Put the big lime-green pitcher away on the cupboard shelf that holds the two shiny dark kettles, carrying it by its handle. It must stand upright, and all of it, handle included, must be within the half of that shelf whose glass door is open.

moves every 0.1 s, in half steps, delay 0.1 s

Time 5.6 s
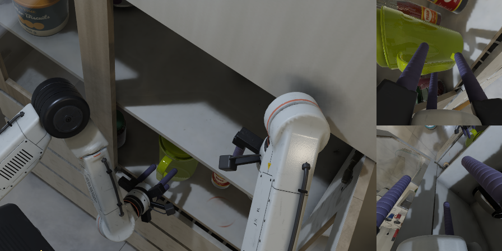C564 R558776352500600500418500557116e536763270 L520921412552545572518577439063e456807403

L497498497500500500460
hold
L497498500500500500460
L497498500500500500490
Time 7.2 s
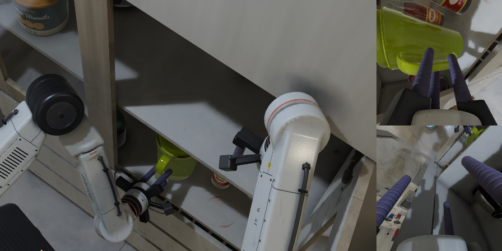C564 R558776352500600500418500557116e536763270 L518915409551545573519577439036e454802401

L450456421503472500500
L448448418501470499500
L449440425501470499500
L451430432501470501500
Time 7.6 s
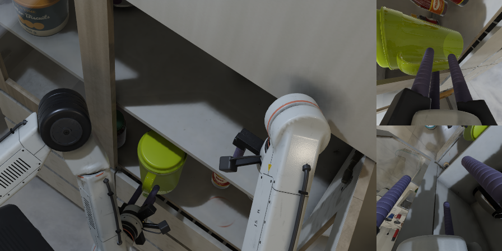C564 R558776351500600500418500557116e536763270 L508907392535545582531577445036e460798391

L453422439500468500500
L459412451501470499500
L466402460503472500500
L472396471503472500500
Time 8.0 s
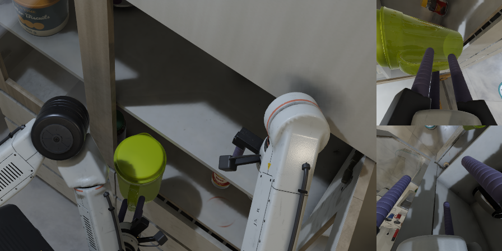C564 R558776352500600500418500557116e536763270 L498887378513545588544577454036e456787382

L477394481501474499500
L481392491501480499500
L486392498503482500500
L489390500501484501500
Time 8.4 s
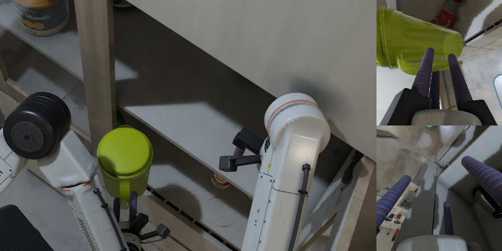C564 R558776352500600500418500557116e536763270 L494867375499545589551577462036e448777378

L492390503501488501500
L493392504503490500500
L496392507503492500500
L499392513
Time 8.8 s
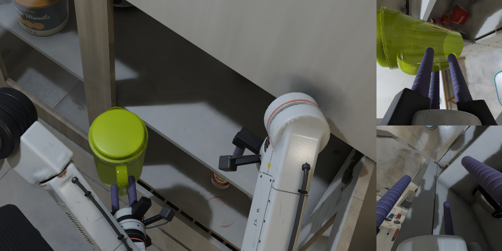C564 R558776352500600500418500557116e536763270 L493844376489545589554577467036e433765372

L504394520
L514402532501506499500
L527410544503510500500
L543430559503518500500
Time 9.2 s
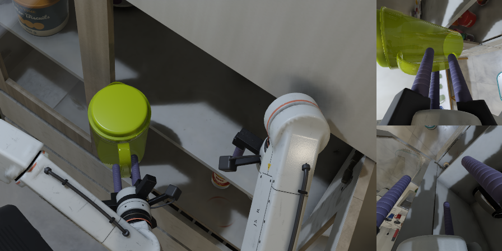C564 R558776351500600500418500557116e536763271 L495821380489545588554577467036e420758367

L558454570503524500500
L567482581503526500500
L569502581501528499500
L569518578501530499500
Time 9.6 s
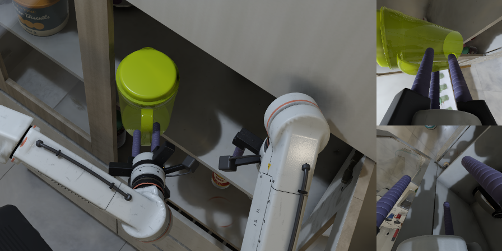C564 R558776352500600500418500557116e536763271 L509811398505545589547578458036e417762379

L566528575503528497500
L556532566503524497500
L547532555501522499500
L535526541500518500500
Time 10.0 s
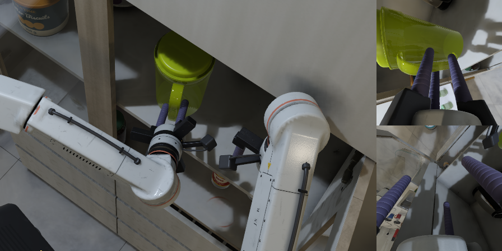C564 R558776352500600500418500557116e536763270 L522816412521544587539578451036e418768391

L522520529501512499500
L513514518501508499500
L506508508
L501502501
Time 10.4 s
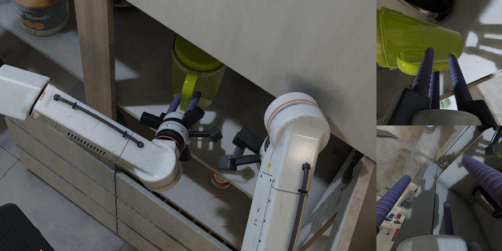C564 R558776352500600500418500557116e536763270 L528821420530545584534578447036e418773398

L499498499
hold
hold
L494498500500502500528
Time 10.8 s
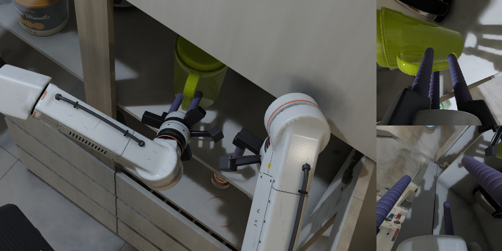C564 R558776352500600500418500557116e536763270 L529821420530545584534578447036e419774399

hold
hold
hold
hold
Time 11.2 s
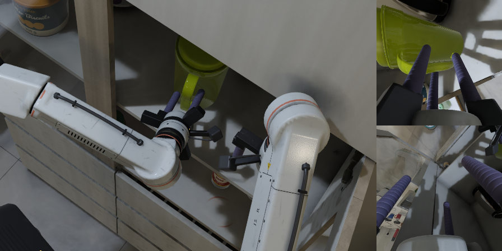C564 R558776352500600500418500557116e536763270 L529821420531545584533578446064e418774399

hold
L496496496
L489488482
L483478462
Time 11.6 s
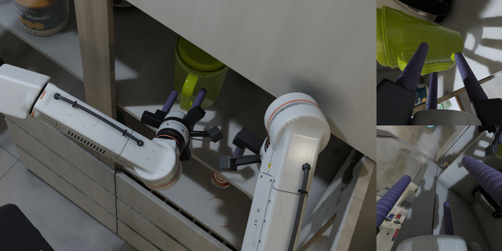C564 R558776352500600500418500557116e536763270 L529821419531545584533578446064e418774399

L474468437
L467460421496500502500
L466458411487498505500
L464462412480498506500
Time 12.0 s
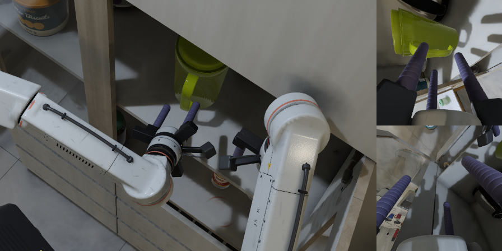C564 R558776351500600500418500557116e536763270 L523814405531547583533577445064e415769393

L469470425480500506500
L475476441483500506500
L483484462487500505500
L489490479
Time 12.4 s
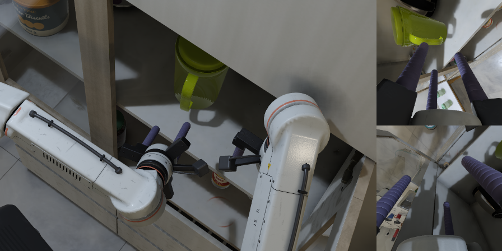C564 R558776352500600500418500557116e536763270 L518808390528558576529570435064e413765387

hold
hold
hold
L496498499
